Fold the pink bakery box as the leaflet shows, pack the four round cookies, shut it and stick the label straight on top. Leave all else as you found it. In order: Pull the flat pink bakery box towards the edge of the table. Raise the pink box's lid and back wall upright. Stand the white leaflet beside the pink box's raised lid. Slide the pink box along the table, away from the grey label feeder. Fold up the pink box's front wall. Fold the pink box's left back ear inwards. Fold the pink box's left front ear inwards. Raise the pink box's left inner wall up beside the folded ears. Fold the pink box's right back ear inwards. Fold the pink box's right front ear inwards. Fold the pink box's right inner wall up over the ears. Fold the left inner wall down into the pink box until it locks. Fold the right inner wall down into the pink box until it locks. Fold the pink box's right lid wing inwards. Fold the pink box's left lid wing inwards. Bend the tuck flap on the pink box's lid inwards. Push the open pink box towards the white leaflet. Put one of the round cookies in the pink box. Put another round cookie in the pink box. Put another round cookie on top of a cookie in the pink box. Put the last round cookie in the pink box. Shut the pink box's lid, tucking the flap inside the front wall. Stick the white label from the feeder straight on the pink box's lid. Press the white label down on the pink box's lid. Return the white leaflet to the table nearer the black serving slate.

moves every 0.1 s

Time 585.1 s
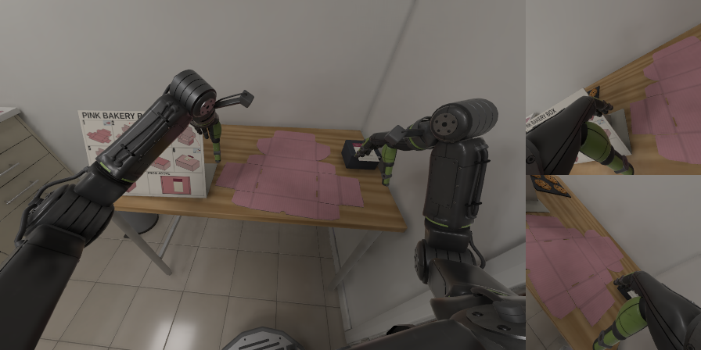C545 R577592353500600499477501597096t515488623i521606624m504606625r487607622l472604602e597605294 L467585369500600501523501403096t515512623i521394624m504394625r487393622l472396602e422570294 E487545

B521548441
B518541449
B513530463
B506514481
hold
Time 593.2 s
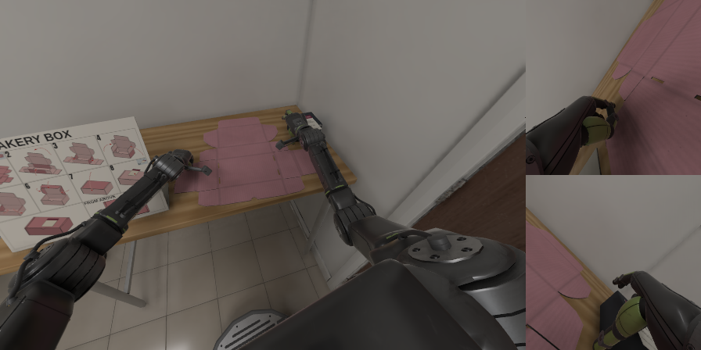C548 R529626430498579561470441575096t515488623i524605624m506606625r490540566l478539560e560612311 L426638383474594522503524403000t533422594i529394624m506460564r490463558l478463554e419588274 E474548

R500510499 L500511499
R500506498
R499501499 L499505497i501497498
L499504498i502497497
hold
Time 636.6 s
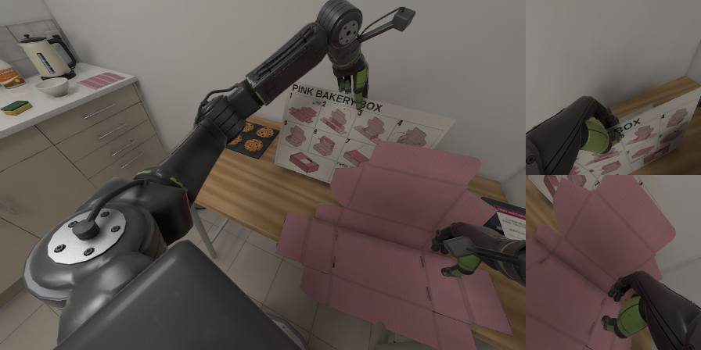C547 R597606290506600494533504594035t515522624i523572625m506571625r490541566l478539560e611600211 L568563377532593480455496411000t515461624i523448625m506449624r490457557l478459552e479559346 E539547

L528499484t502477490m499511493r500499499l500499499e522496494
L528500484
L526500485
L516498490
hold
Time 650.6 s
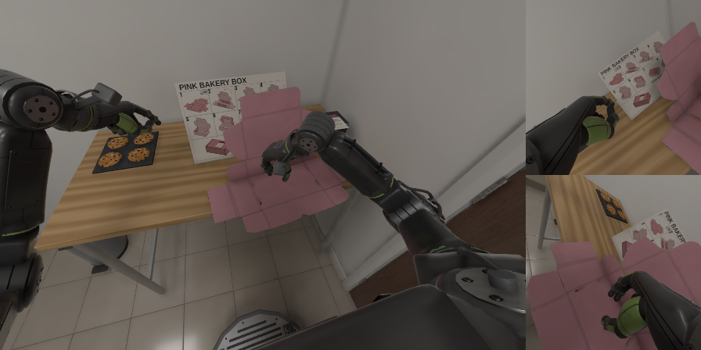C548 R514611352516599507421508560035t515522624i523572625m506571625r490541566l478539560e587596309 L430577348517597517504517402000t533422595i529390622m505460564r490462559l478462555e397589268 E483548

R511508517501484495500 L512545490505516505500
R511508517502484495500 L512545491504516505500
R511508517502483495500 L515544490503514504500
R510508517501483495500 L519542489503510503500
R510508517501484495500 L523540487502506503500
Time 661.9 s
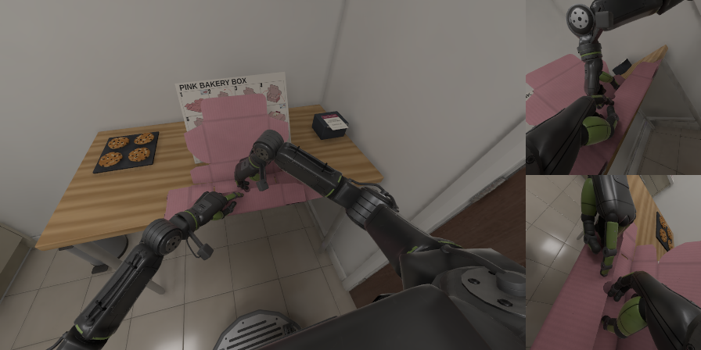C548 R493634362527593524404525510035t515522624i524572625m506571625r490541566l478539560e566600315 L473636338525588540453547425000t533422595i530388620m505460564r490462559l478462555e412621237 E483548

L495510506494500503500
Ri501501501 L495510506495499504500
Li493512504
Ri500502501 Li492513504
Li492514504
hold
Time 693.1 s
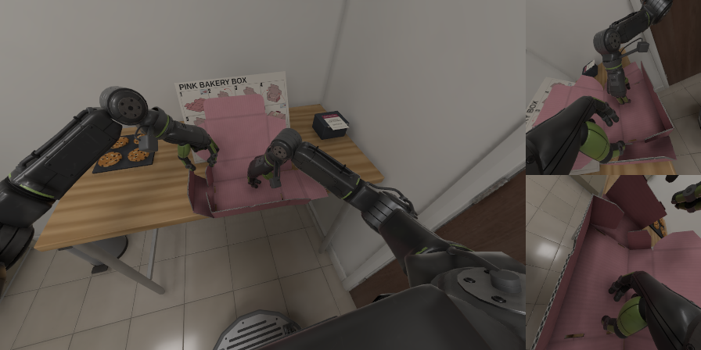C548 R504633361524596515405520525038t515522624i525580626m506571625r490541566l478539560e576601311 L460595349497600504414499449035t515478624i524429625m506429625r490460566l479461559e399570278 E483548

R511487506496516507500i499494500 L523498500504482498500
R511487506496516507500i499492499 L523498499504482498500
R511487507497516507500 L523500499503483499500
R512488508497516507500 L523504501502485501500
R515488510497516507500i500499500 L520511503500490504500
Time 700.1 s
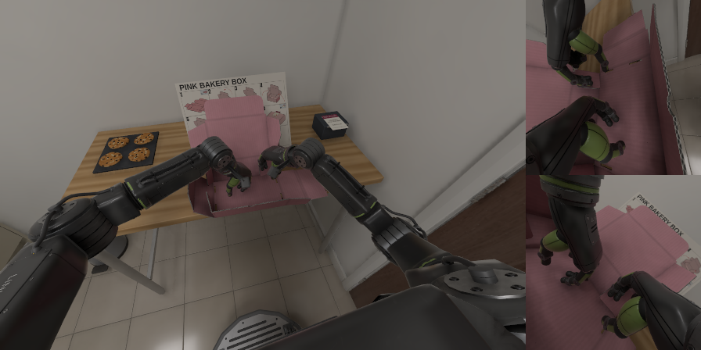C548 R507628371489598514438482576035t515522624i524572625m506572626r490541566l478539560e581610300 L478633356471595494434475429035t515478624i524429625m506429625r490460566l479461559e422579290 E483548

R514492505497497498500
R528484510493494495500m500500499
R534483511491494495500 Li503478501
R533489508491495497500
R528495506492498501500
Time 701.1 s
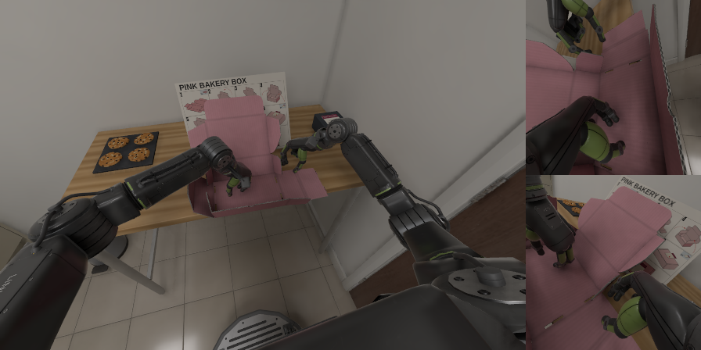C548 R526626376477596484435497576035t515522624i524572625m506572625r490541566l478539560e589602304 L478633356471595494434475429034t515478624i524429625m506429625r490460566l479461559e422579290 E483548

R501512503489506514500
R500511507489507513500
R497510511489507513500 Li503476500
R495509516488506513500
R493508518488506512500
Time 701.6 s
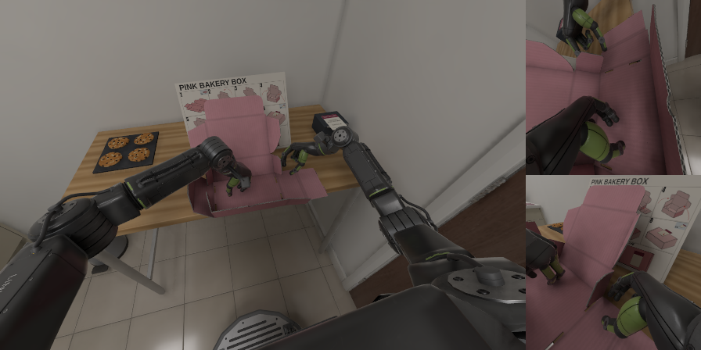C548 R524632380451581469445499584035t515522624i524572625m506572625r490541566l478539560e583605305 L478633356471595494434475429034t515478624i524429626m506429625r490460566l479461559e422579290 E483548

R490506517489506510500
R486505512490506509500 Li503475500
R483503506492505508500
R482500499495504506500
R484497494497503503500
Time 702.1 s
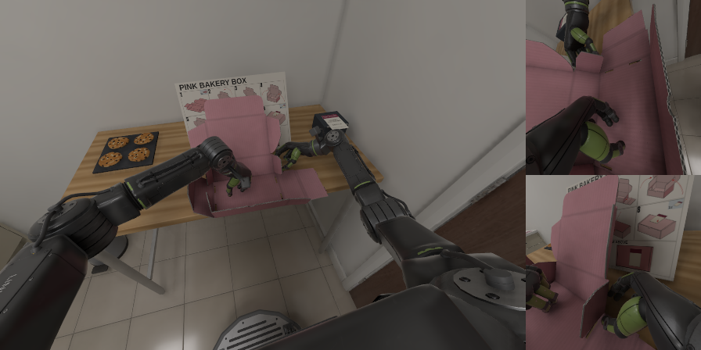C548 R516633385436566461453506588035t515522624i524572625m506572625r490541566l478539560e574604309 L479633356471595494434475429034t515478624i524429625m506429625r490460566l479461559e422579290 E483548

R490495490498502501500 Li503475500
R495493488499501501500
R499493487 Li503474500
R501493488
R501495492
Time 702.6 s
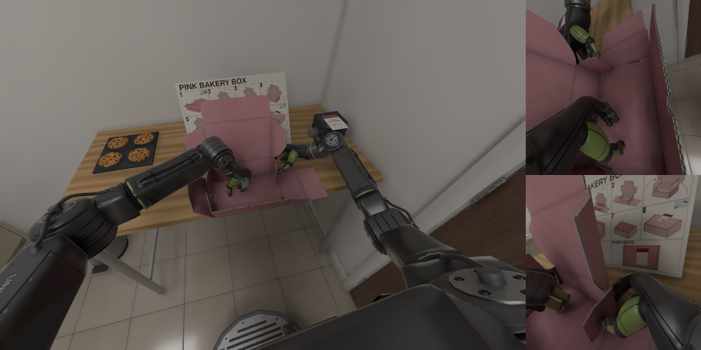C548 R513630379434564461455507589035t515522624i524573626m506572625r490541566l478539560e577608305 L478633356471595494434475429035t515478624i523429625m506429625r490460566l479461559e422579290 E483548

Ri499498500
hold
Ri499497499
Rt500494500i500503499m500506500
R501499496t500479499i500518499m500518500
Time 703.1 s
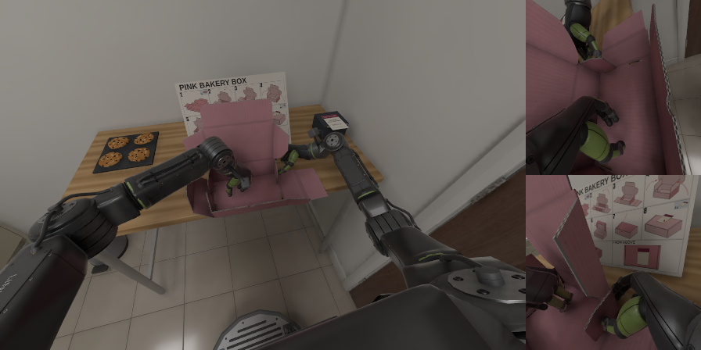C548 R513630378434564461455507589041t515519624i523575625m506575625r490541566l478539560e577608304 L478633356471595494434475429035t515478624i524429625m506429625r490460566l479461559e422579290 E483548

R502498493t500474499i500528499m500523500
R502499494t500481500i500520500
R502500498t500492500i500508500 Li504475500
R502501502i500499500 Li504475501
R502502505t500501500
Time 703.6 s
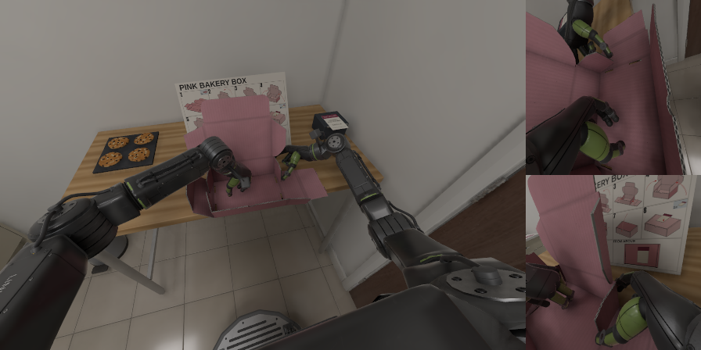C548 R515630377434564461455507589084t515497624i523597625m506596625r490541566l478539560e579609303 L478633356471595494434475429035t515478624i524429625m506429625r490460566l479461559e422579290 E483548

R504502506 Li503476501
R508502506
R515502506501500500500 Li503475500
R520501504502499499500
R522500500505498498500
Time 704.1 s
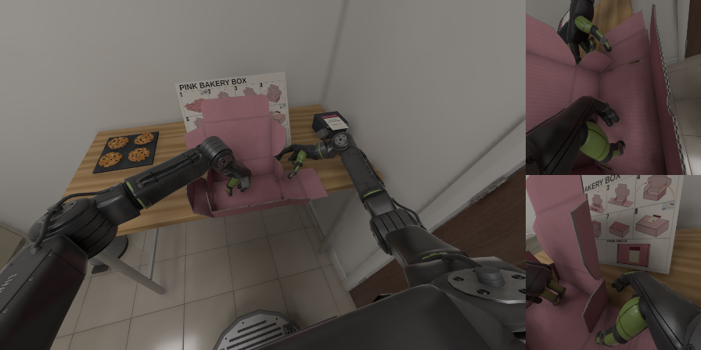C548 R522631380435566462454505589083t515498624i523596625m506596625r490541566l478539560e580607305 L478633356471596494434475429034t515478624i524429626m506429625r490460566l479461559e422579290 E483548

R521499495508497497500
R519497490512496496500
R514496487514495495500 Li503475499
R512495485515494494500
R510494485516494494500
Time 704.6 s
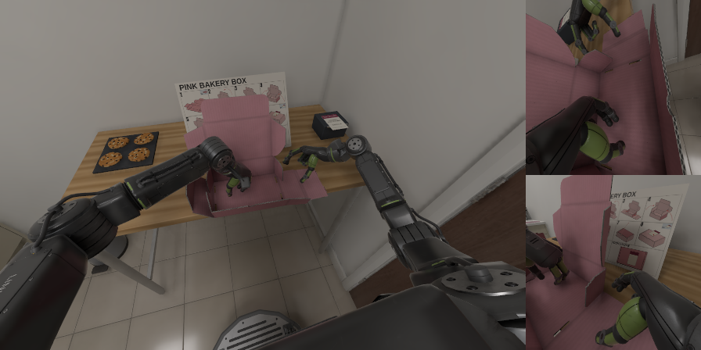C548 R531630375444579475446488583083t515498624i523596625m506596625r490541566l478539560e588608297 L478633356471595494434475429035t515478624i524428625m506429625r490460566l479461559e422579290 E483548

R508492485516494494500 Li503475500
R508491485516494494500
R507491484516494494500
R506490483516494494500
R505489482516494494500 Li503475501
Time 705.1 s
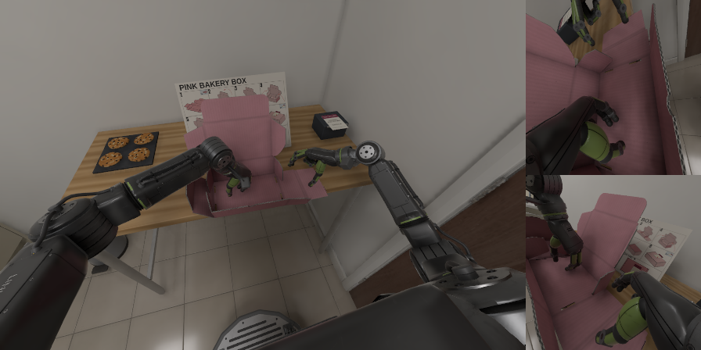C548 R535626367455589496435471570083t515498624i523596625m506596625r490541566l478539560e597610287 L478633356471595494434475429035t515478624i524428625m506429625r490460566l479461559e422579290 E483548

R504489480515494494500
R503491477514493497500
R504492475512492500500
R504495472510491505500
R503498470507490509500
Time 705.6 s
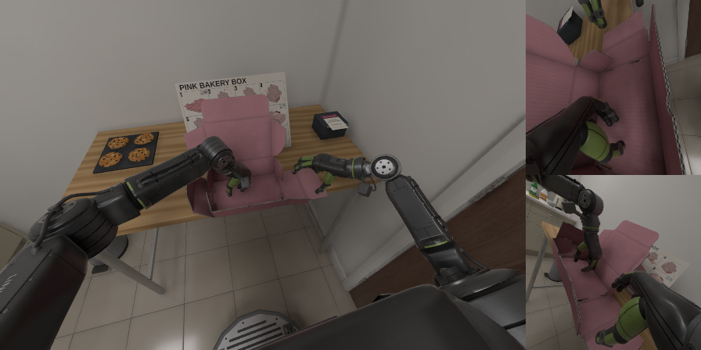C548 R538622354454588511427455551083t515498624i523596625m506596625r490541566l478539560e604611273 L478633356471595494434475429035t515478624i524428625m506429625r490460566l479461559e422579290 E483548

R499501470505489511500
R494501473504489511500 Li504476500
R488502481503489509500
R482501490503490507500
R480498502502491505500
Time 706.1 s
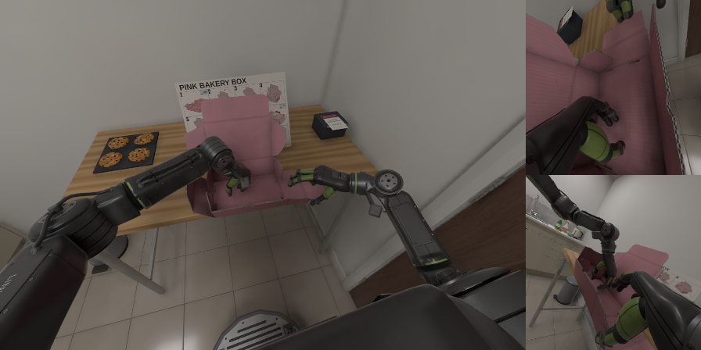C548 R531622343438578507428439533083t515498624i523596625m506596625r490541566l478539560e600616265 L478633357471595494434475429035t515478624i524428625m506429625r490460566l479461559e422579290 E483548

R481496512501491503500
R483493519501490502500 Li503477501
R485491522501488501500
R484491520502486501500
R482491517502486502500
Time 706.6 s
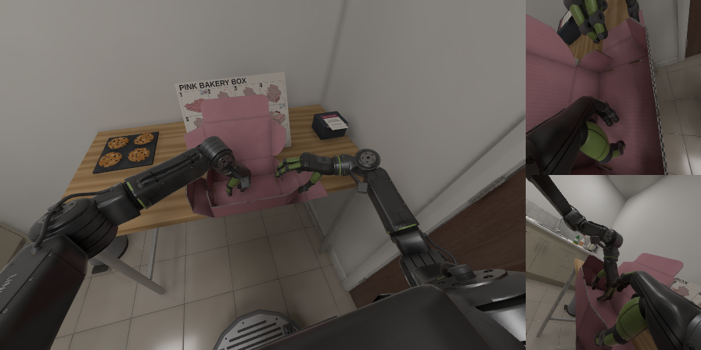C548 R522618352435576494424436514086t515495624i523596625m506596625r490541566l478539560e592615284 L478633356471595494434475429034t515478624i524429626m506429625r490460566l479461559e422579290 E483548

R487494510501491501500
R495497503t500503501
hold
Rt499504501
R501500499500501500500 Li503475500
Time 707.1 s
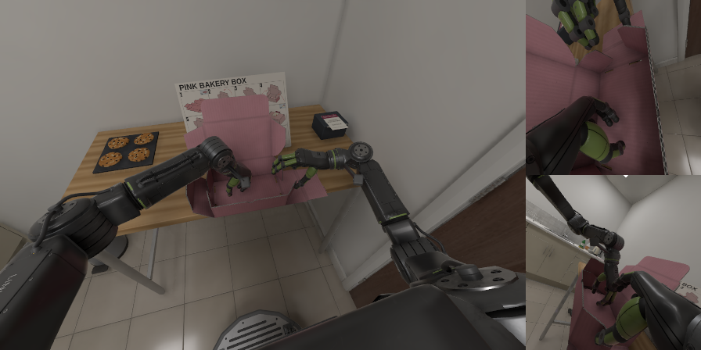C548 R520617354435575491424436510085t515496624i523596625m506596625r490541566l478539560e589613290 L478633356471595494434475429034t515478624i524429626m506429625r490460566l479461559e422579290 E483548

R508503495499507500500
R515506492498512499500t499503500
R512505495499510499500t500503500
R504502501500503500500
R492500508501495501500t500499500 Li504475500
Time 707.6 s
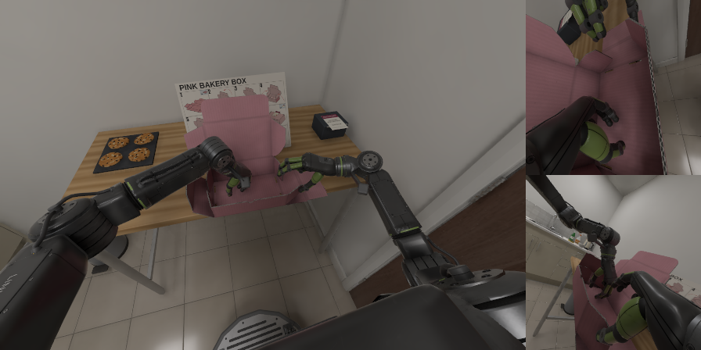C548 R524619353435576498425436520081t515500625i523596625m506596625r490541566l478539560e593615282 L478633357471595494434475429035t515478624i523428626m506429625r490460566l479461559e422579291 E483548

R482498513501489501500t500498500
R476498512502487501500t500497500
R472498508502488502500
R471500501502489503500t499500500
R471501495502491503500
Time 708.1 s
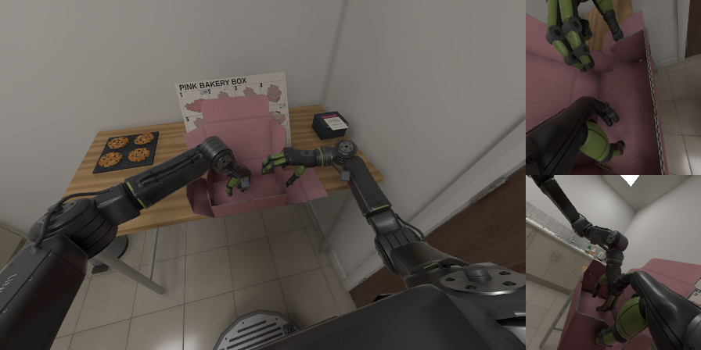C548 R511618356434573485426433501085t515496624i523596625m506596625r490541566l478539560e582613296 L478633356471595494434475429035t515478624i524429626m506429625r490460566l479461559e422579290 E483548

R473503489502492503500
R476504483502492502500t499502500
R480504479501493502500 Li503475499
R485504479501494503500t500502500
R492502486501496502500t500502500
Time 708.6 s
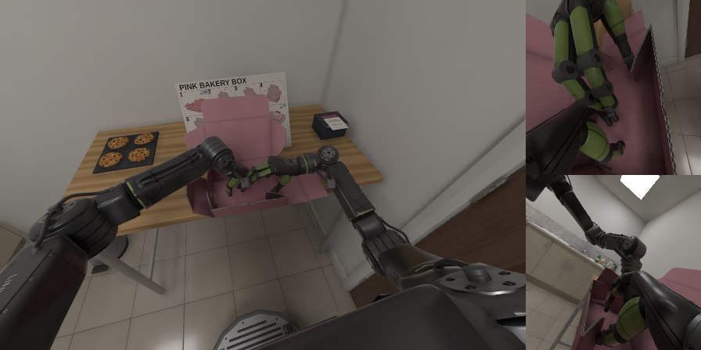C548 R500620346433571479429430490084t514497624i523596625m506596625r490541566l478539560e575616295 L478633356471595494434475429035t515478624i524428624m506429625r490460566l479461559e422579290 E483548

Rt501502500
hold
Li503476501
hold
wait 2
R511494508499504499500t502490499i500506500m500511500
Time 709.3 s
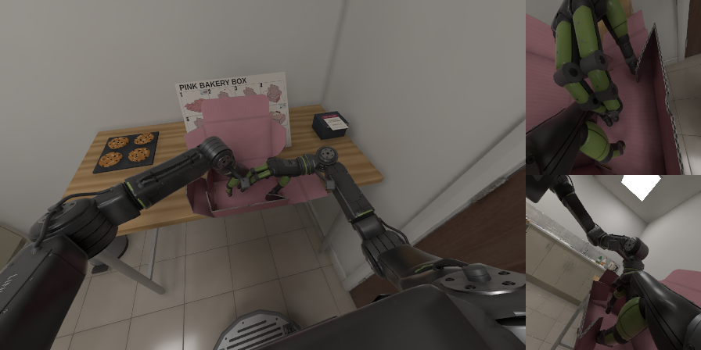C548 R500620346433571479429430489083t514498624i523596625m506596625r490541566l478539560e575616295 L478633356471595494434475429035t515478624i524428625m506429625r490460566l479461559e422579290 E483548

R522489517498508498500t502488498i500507500 Li503476501
R528488518498509497500t502487497 Li502477501
R529491514499509498500t501495499i500504499m500502500
R529494507500510500500t499500500
R528497501501511503500 Li503477501
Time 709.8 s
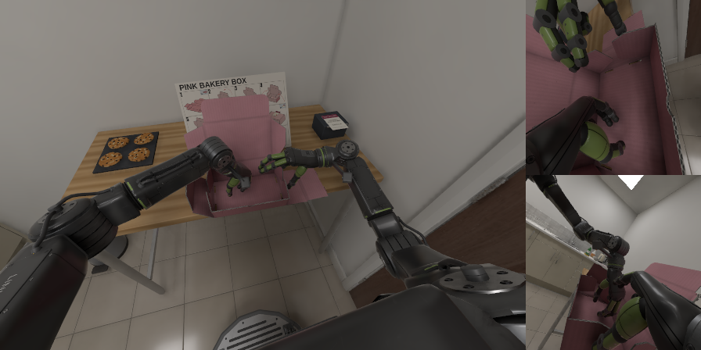C548 R513616353432573488427432502096t516485622i523605624m506606625r490541566l478539560e584614293 L478633356471595494434475429035t515478624i523429625m506429625r490460566l479461559e422579290 E483548

R527500496503512506500t499502501
R526503492504513507500
R526505489505514508500
R526506487505514509500
R527507487505514509500
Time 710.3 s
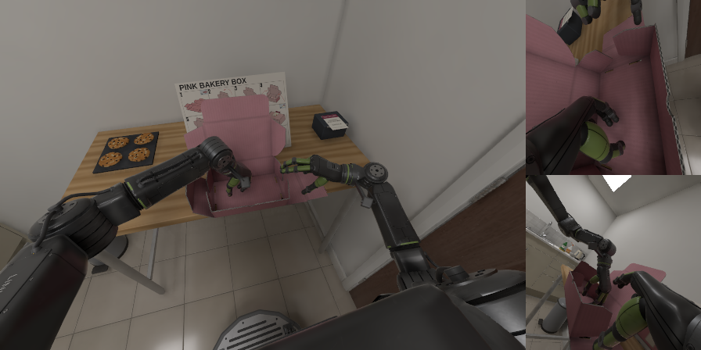C548 R528617350423562512439422514096t515487623i523606624m506606625r490541566l478539560e589621273 L478633356471595494434475429035t515478624i523429625m506429625r490460566l479461559e422579290 E483548

R527507487505514509500
R526508487505514509500
R526510487505513509500 Li503476500
R526515490505511509500
R525522494505509510500
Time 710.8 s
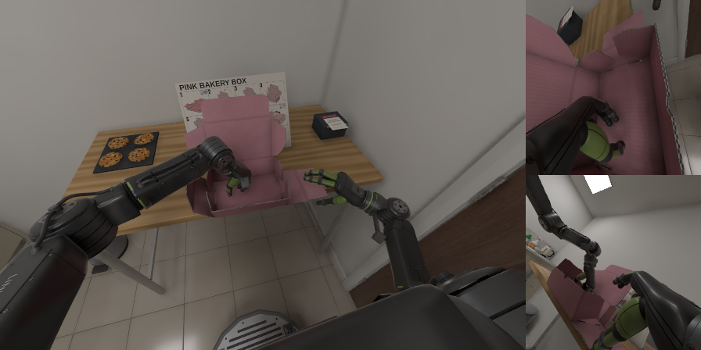C548 R543622345419546537458411519096t515487623i523606624m506606625r490541566l478539560e584626253 L478633357471595494434475429035t515478624i523428625m506429625r490460566l479461559e422579291 E483548

R523531499506505511500e486506498
R521536502506503510500e491504511 Li504477500
R513523503503501506500
R503508501
R499501500500500500500
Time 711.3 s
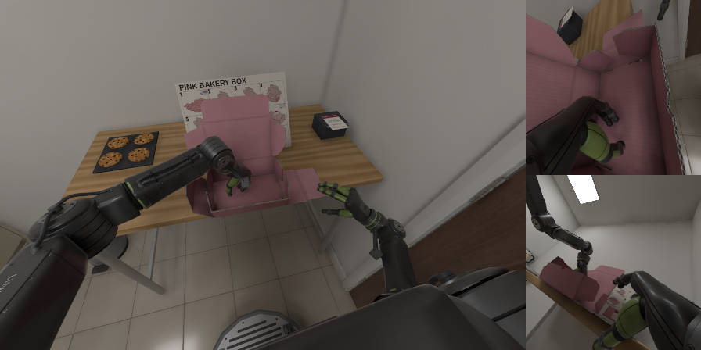C548 R551634345416531545473405515096t515487623i523606624m506606625r490541566l478539560e579628254 L478633356471595494434475429035t515478624i524429625m506429625r490460566l479461559e422579290 E483548

R499499500
hold
hold
Li503477501
R499501506t500510501i500491501m500495500
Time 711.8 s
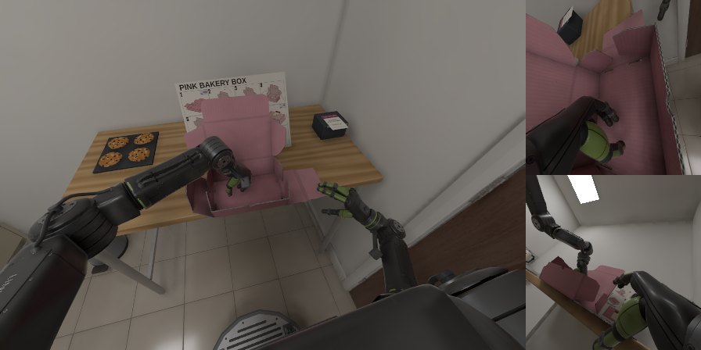C548 R551634345416531545473405514096t515487623i523606624m506606625r490541566l478539560e579628254 L478633356471595494434475429035t515478624i524428625m506429625r490460566l479461559e422579290 E483548

R497504518
R496504526i500492501m500495500
R496500525t500506500i500494500m500495500
R497494519499500499500t500507500i500494500m500495500
R499486512t500507500i500495500m500495500
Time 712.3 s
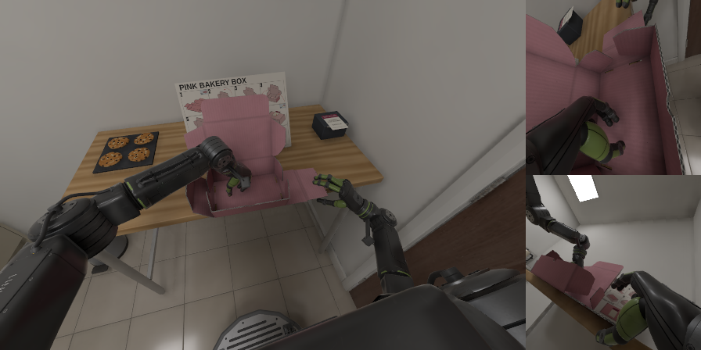C548 R549634356416532545472405515080t515500624i523593625m506598625r490541566l478539560e578627265 L478633356471595494434475429034t515478624i524429626m506429625r490460566l479461559e422579290 E483548

R499479507499500498500t500507500i501494500m500495500
R498474505498499497500t500503500i501494500m500495500
R495472506498497495500t500501500i500494500m500495500
R492471508498496494500i500494500m500495500
R488471509497495494500i500494500m500495500e515492511
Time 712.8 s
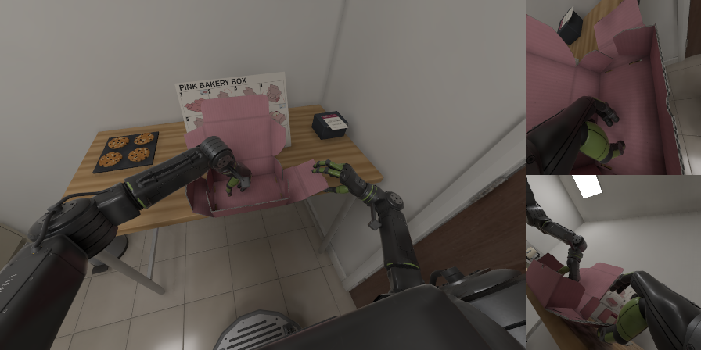C548 R547621359417539540465408517068t516504624i524584625m506591625r490541566l478539560e583625267 L478633357471595494434475429035t515478624i524429626m506429625r490460566l479461559e422579290 E483548

R484473509497494494500i500495500m500495500e514491514 Li504476500
R480474507498494495500i500495500m500495500e510491516
R477476505498494495500i500495500m500495500
R475479504498493494500i500495500m500495500
R473482503498493494500i500495500m500495500
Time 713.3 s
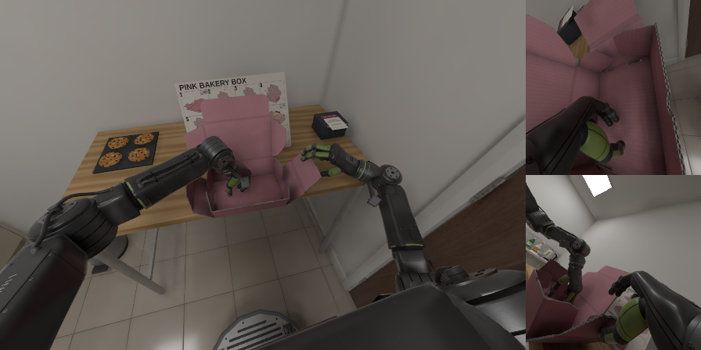C548 R537608362418550528452414516061t515503624i524576625m506583625r490541566l478539560e588620276 L478633356471595494434475429035t515478624i524429626m506429625r490460566l479461559e422579290 E483548

R473485502498492494500i500495500m500495500 Li503476499
R474487502499491492500i500495500m500495500
R475489503499490491500i500496500m500495500
R476491503499488489500i500496500m500495500
R481495502500490489500i500496500m500495500
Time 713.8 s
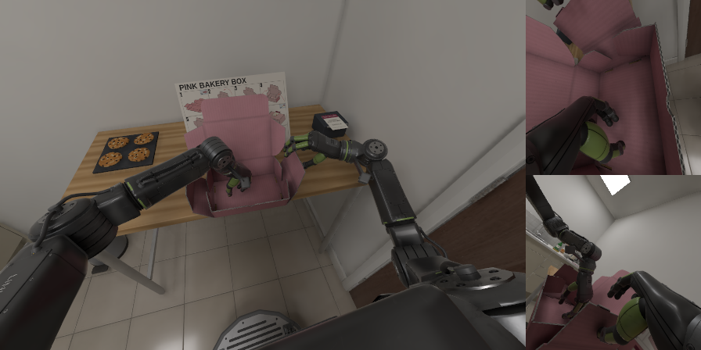C548 R523602363424564512437423508054t516504624i524569625m506575625r490541566l478539560e589614290 L478633356471595494434475429035t515478624i524428624m506429625r490460566l479461559e422579290 E483548

R489498501500494491500i500496500m500495500
R495501500500498492500i500496500m500495500 Li503476501
R498501499500499492500i500496500m500495500
R498501499500499492500i500496500m500495500
R497501500500498492500i500495500m500495500
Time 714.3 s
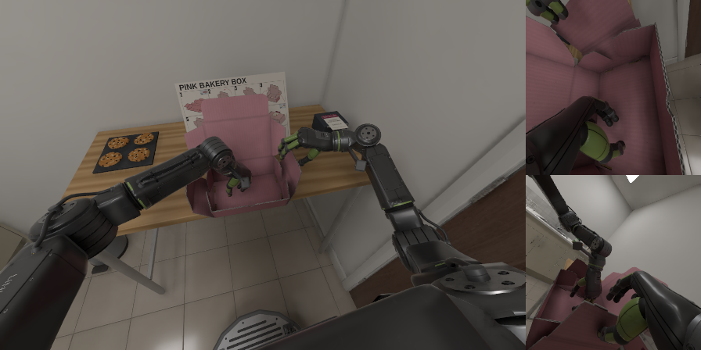C548 R520603363435576507424435503046t515504624i524563625m506567625r490541566l478539560e590608296 L478633356471595494434475429035t515478624i524428624m506429625r490460566l479461559e422579290 E483548

R497501500500498492500i500495500m500495500 Li503477501
R498500500500499492500i500495500m500495500 Li503478502
R498500499499499492500i500495500m500495500
R498501499500498492500i500495500m500495500
R498500499500498492500i500495500m500495500 Li503478501
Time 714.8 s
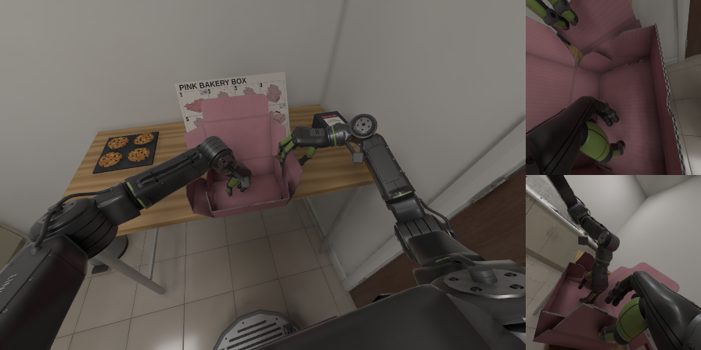C548 R520604363447585505415447501038t515504624i524555625m506560625r490541566l478539560e591604300 L478633356471595494434475429034t515478624i524429626m506429625r490460566l479461559e422579290 E483548

R498500500500499492500i500495500m500495500
R498500500500499492500m500495500 Li503477500
R498500499500499492500m500495500
R498499500499499492500t500507500m500500499
R499499500499498492500t500512500i499497498m500499498r500500499l501500499
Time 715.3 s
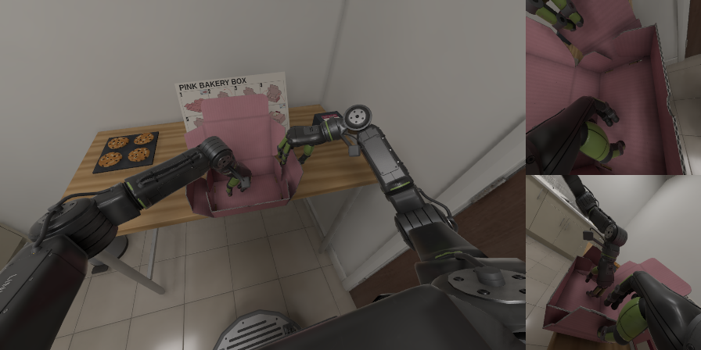C548 R519605363461592503408461499032t515505624i524551626m506553625r490541566l478539560e591600304 L478633356471595494434475429034t515478624i524429625m506429625r490460566l479461559e422579290 E483548

R499499500500498492500t500518499i498494497m500497497r500500497l501500497
R497499499500499492500t501520498i498493497m500494497 Li503476500
R497499499500499494500r500500497l501500497
R498499500500499497500t501514498i498494498m499492499r500500497l501500497
Rt500511498m499493499 Li503476501
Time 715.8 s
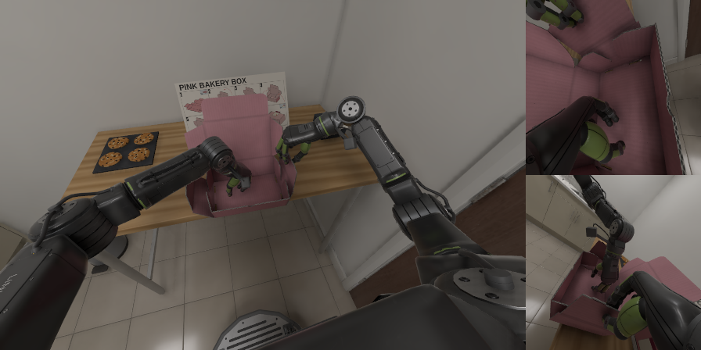C548 R519605363472596502404472497004t516526623i521542622m506547622r490540562l479539556e590596308 L478633356471595494434475429035t515478624i524429625m506429625r490460566l479461559e422579290 E483548

Rt500510498m499493499r500500497l500500498
Rt500510498i500497499m500494499r500500497l500500498
Rt501511498l500500498
Rt501513497r499501498l500501498
Rt501514497r499501498
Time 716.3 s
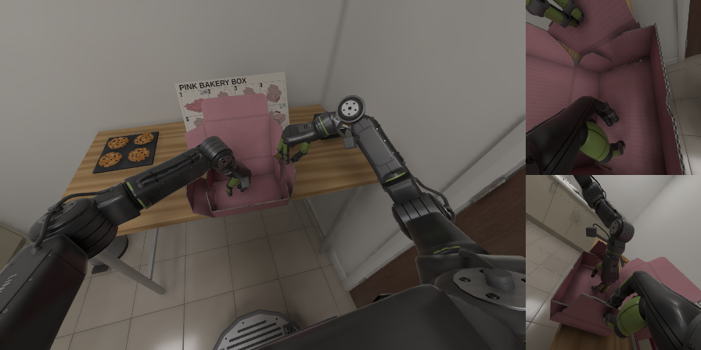C548 R519605363472596502404472496000t516527623i522541622m507543624r490541558l479540553e590596308 L478633356471595494434475429035t515478624i524429625m506429625r490460566l479461559e422579290 E483548

R499500499m498495497l500501499
Rr500501499l500501499
hold
R499500500m501494496r500502499l500501499
R499500500500500499500
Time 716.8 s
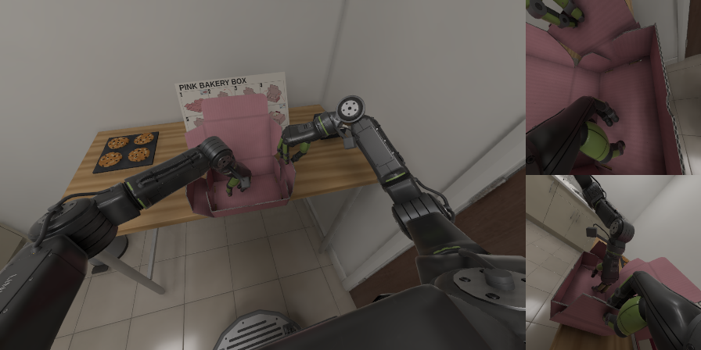C548 R519605363473596502404473496000t516528623i522541622m505544624r490542556l478542551e590596308 L478633356471595494434475429035t515478624i524429625m506429625r490460566l479461559e422579290 E483548

R502501501500501493500
R506503501500501486500
R507506501501500482500
R506509501501500482500
R504512501500500482500
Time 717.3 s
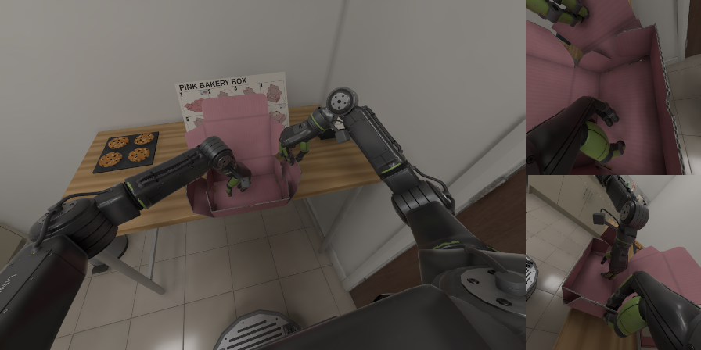C548 R523608364500600504400500497000t515528623i522541622m506543623r490543556l478542551e589591313 L478633356471595494434475429035t515478624i524428625m506429625r490460566l479461559e422579290 E483548

R501516500500500483500
R496518499500500484500t503514496
R491519498500500485500
R488518498500500485500
R486516497500500486500
